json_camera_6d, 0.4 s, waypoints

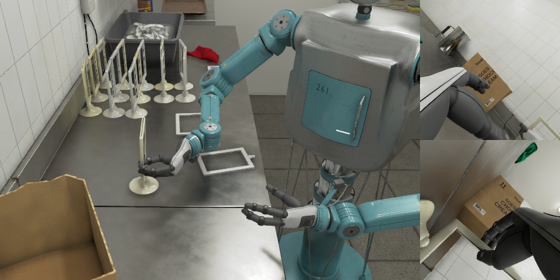R -183 70 1124, -99 6 -9, 11 56 -82, 9, tips 17 34 125, 24 58 126, 6 58 125. L 121 140 990, -82 -39 41, 54 -31 78, 96, tips 15 12 123, 21 -106 124, 4 -106 126. Camera 767, 1 -85 -52
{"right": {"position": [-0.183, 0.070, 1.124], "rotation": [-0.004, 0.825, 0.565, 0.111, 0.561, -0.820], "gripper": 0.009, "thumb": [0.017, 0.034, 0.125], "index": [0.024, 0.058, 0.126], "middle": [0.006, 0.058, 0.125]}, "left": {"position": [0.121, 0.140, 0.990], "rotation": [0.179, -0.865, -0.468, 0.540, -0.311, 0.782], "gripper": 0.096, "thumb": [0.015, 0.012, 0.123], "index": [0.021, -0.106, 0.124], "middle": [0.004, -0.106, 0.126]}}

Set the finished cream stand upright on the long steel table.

{"right": {"position": [-0.182, 0.075, 1.127], "rotation": [-0.003, 0.824, 0.566, 0.111, 0.563, -0.819], "gripper": 0.000, "thumb": [0.016, 0.043, 0.122], "index": [0.023, 0.050, 0.124], "middle": [0.007, 0.055, 0.124]}, "left": {"position": [0.121, 0.140, 0.989], "rotation": [0.180, -0.865, -0.469, 0.540, -0.311, 0.782], "gripper": 0.096, "thumb": [0.016, 0.011, 0.124], "index": [0.021, -0.105, 0.124], "middle": [0.004, -0.106, 0.126]}}
